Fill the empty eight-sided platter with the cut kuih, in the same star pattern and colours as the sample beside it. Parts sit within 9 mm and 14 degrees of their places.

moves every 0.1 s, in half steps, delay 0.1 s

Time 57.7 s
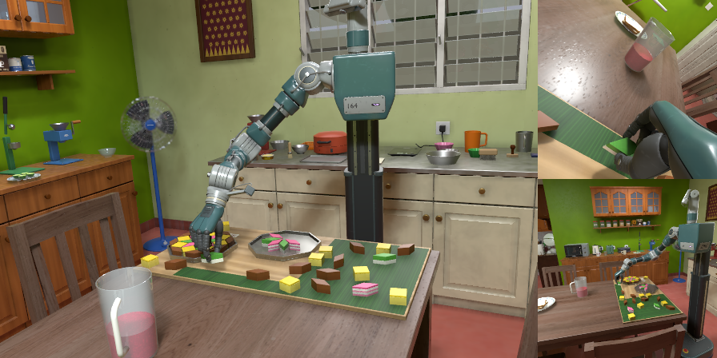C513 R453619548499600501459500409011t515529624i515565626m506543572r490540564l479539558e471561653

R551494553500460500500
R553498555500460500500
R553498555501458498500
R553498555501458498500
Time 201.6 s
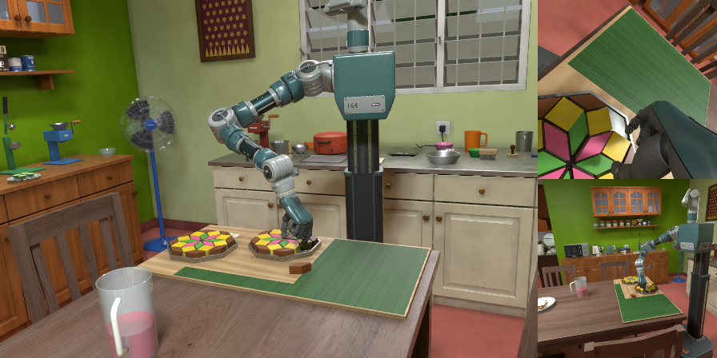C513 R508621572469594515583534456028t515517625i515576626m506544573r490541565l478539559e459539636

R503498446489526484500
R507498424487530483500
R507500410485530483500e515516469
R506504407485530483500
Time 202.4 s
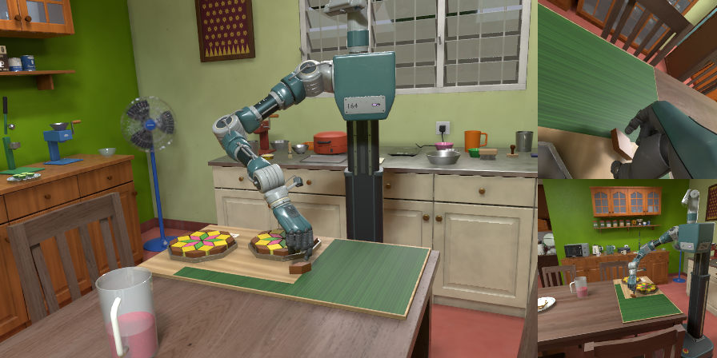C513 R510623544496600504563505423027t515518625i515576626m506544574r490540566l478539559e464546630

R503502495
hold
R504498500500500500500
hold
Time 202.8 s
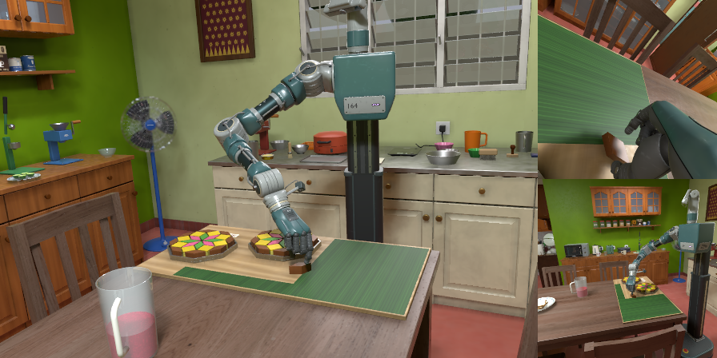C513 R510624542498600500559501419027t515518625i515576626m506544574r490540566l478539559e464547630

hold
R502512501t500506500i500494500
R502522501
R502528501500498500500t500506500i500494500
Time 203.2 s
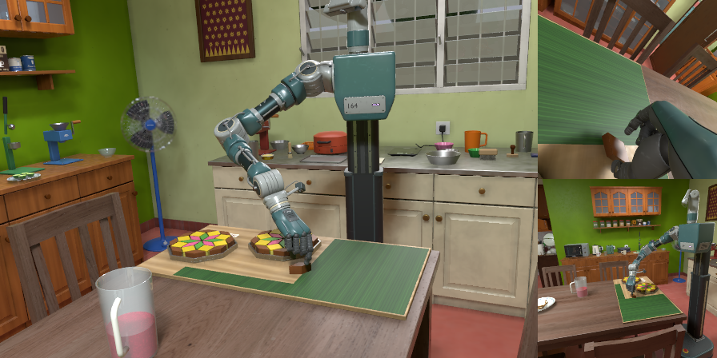C513 R510626542499600500559501419021t515522625i515572626m506544574r490540566l478539559e465548630

R502520501t500506500i500494500
Rt500505500i500494500
R503502502t500506500i500493500
Rt499506499i500493499
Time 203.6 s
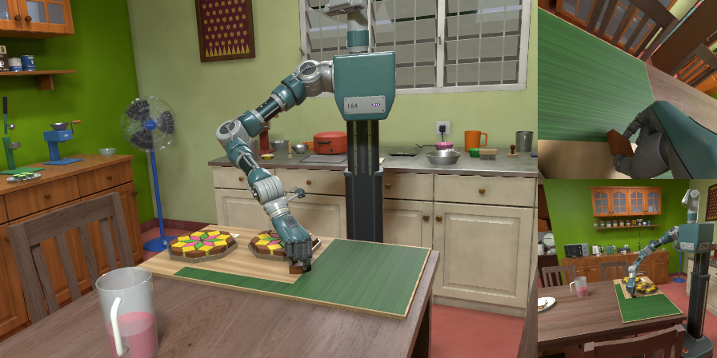C513 R510629542499600500560501420013t515527625i515566626m506544574r490540566l478539559e466549630

Rt500503499i500496499
Rm500500499r500500499l501500499
Rm500500498
Rr500501498
R502494501m500500498l500500499
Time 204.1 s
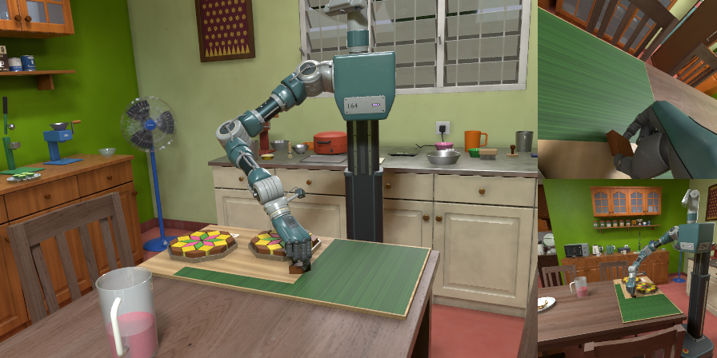C513 R510629542499600500560501420012t515527625i515564626m506544573r490540565l479539558e466549630

R502488501
R503478502
R505468510502492504500
R509458520507486507500
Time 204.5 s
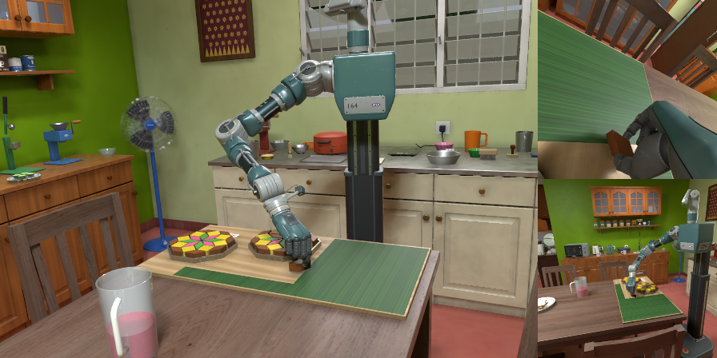C513 R510626542499600500560501420012t515528625i515564626m506544572r490541564l478539558e465548630

R515456536512478510500
R522458552514474511500
R528472572515470514500
R531482586514470516500
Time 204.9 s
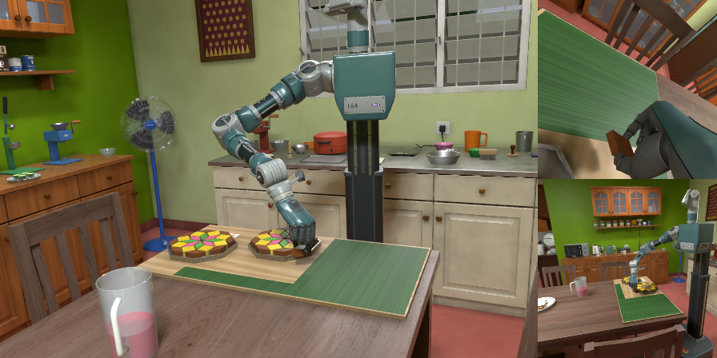C513 R513617552490599508573513433011t515528625i515564626m506544572r490541564l478539558e462543631

R533494591514470516500
R531498583512472515500
R525504565511472516500
R519506545511472516500
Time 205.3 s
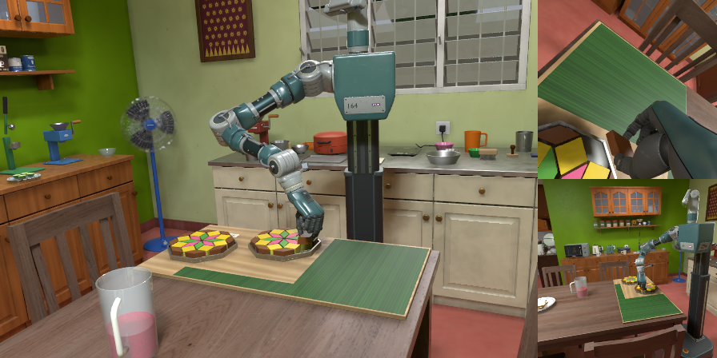C513 R518617568477596513582526450011t515528625i515564626m506544572r490541564l478539558e460541633

R512504522507482511500
hold
hold
R502506504501500498500e499496497
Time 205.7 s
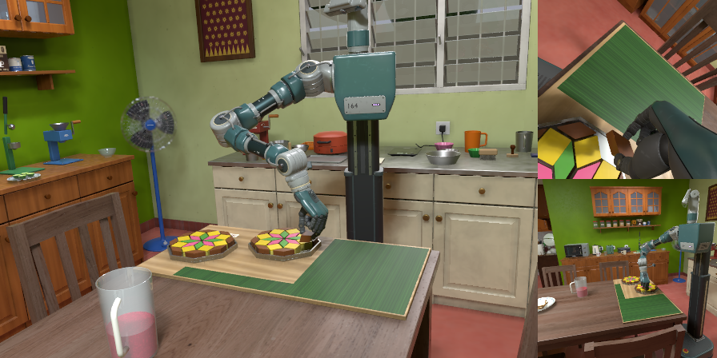C513 R519617571471595514585532457011t515528625i515564626m506544572r490541564l478539558e461542631

R501514506503498499500
R500526504
R498534503
R497532505
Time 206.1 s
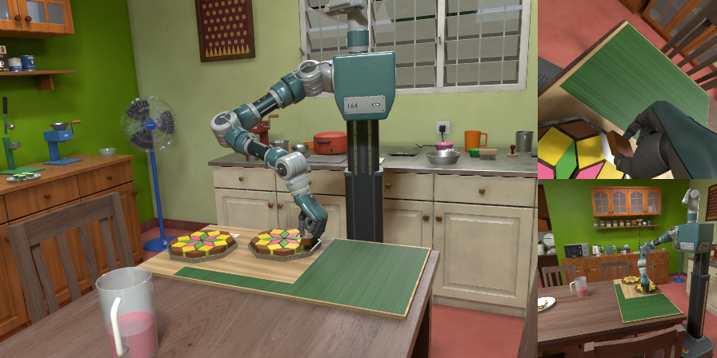C513 R519621571471595515585532459011t515528625i515564626m506544572r490541564l478539558e461542631

R497524505
R501512503
R502504501
hold
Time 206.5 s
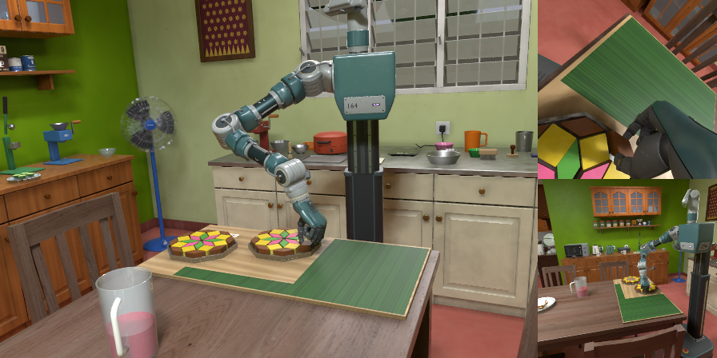C513 R518625572471595515585532459011t515528625i515564626m506544572r490541564l478539558e462544631

hold
R502502501t500501500i500499500
R500504500t500499500i500500501
R500504500i500501500
Rt500498500i500502500
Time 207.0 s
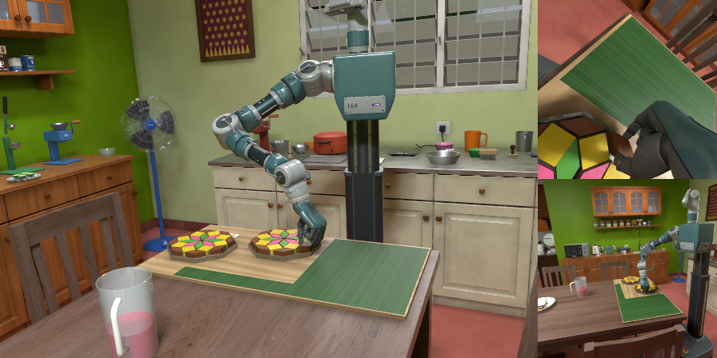C513 R518626572471595515585532459012t515527625i515565626m506544572r490541564l478539558e462544631

Rt500498500i500503499
Rt500497500i500503500
Ri500504500m500500501r500500501l500500501
Rm500500502r500500502
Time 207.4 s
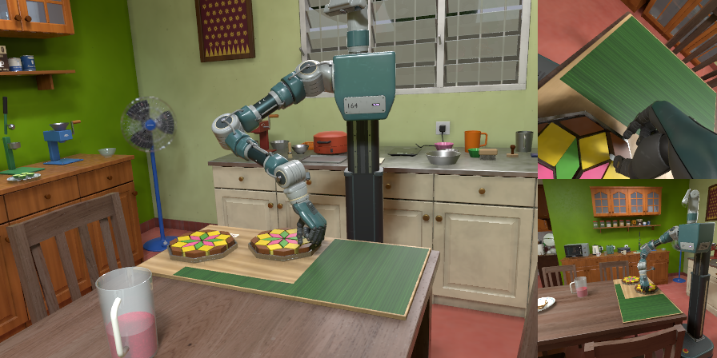C513 R518626572471595515585532459016t515524625i515568626m506544572r490541564l478539558e462544631

Rl500500502
R503494502t500497500i500503500m500500502
R503486502t500491500i500509500l501500501
R499472502498500499500t500486500i500514500r500499501
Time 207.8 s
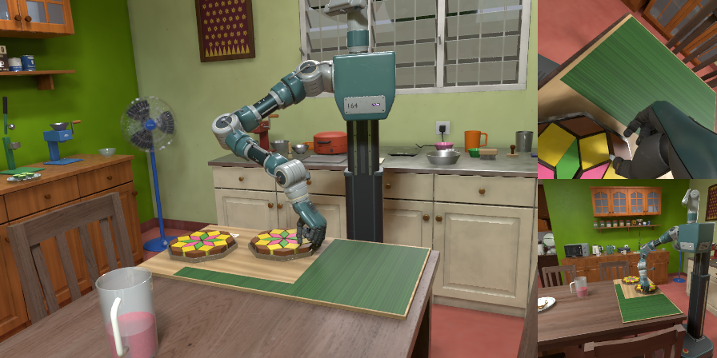C513 R518625572471595515585532459023t515521625i515573626m507544574r490541565l478539560e462544631

R491462504496500495500
R479448508495500490500
R466436512494500487500
R451422514492500486500
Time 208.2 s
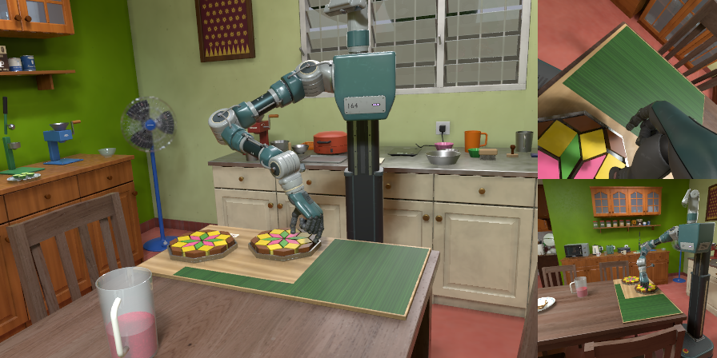C513 R514616573477597512587526458040t515510625i515584626m507544574r490540566l479539560e458537637

R437414517492500486500
R431412520492500486500
R428418521492500486500
R431434520492500486500
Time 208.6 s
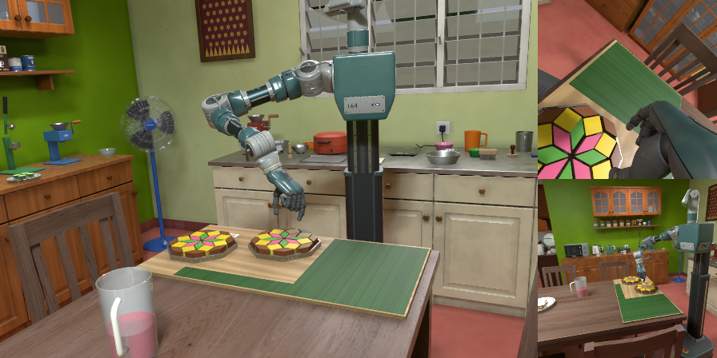C513 R503601576486599507589516456040t515509625i515584626m507544574r490540566l479539560e453527648

R434456518493500484500
R444478517495500485500
R458492511495500485500
R476498508495500490500
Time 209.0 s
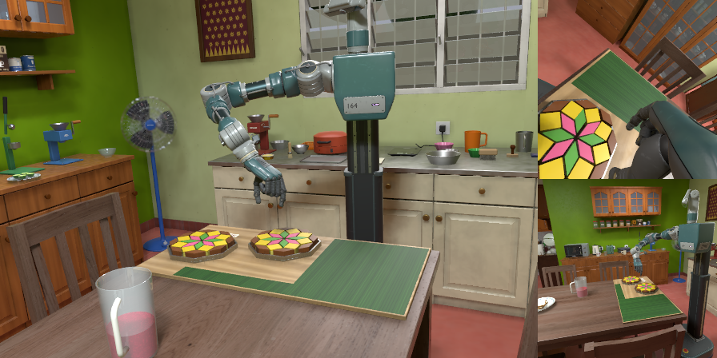C513 R490593579497600501590503456040t515509625i515584626m507544574r490540566l479539560e451517661

R491500504497500493500
hold
hold
hold
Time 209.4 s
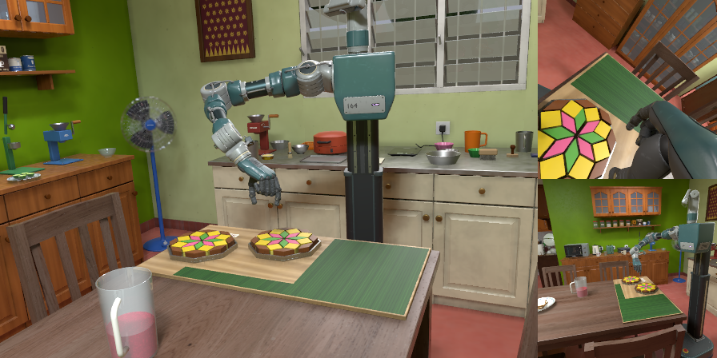C513 R488593579500600500590500456040t515509625i515584626m507544574r490540566l479539560e451516662

hold
hold
hold
hold
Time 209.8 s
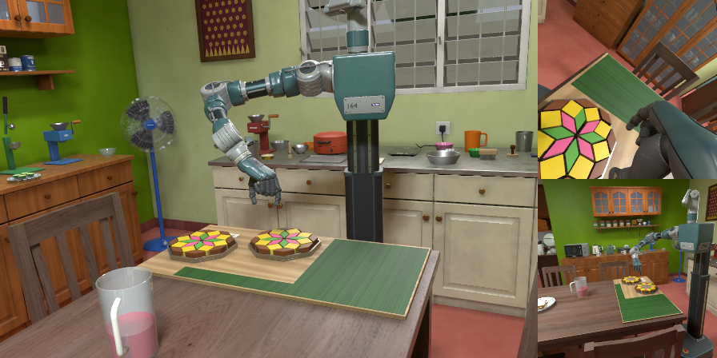C513 R488593579500600500590500456040t515509625i515584626m507544574r490540566l479539560e451516662

hold
hold
hold
hold
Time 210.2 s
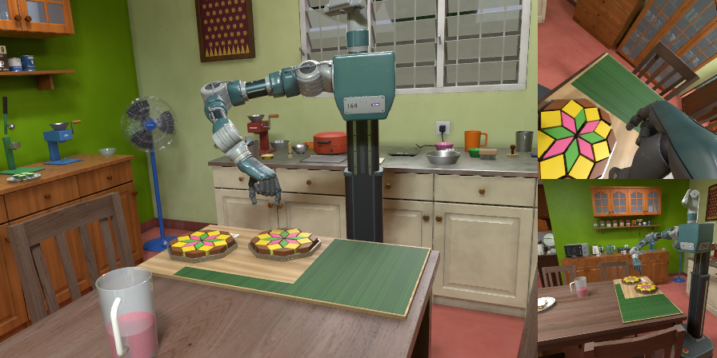C513 R488593579500600500590500456040t515509625i515584626m507544574r490540566l479539560e451516662

done
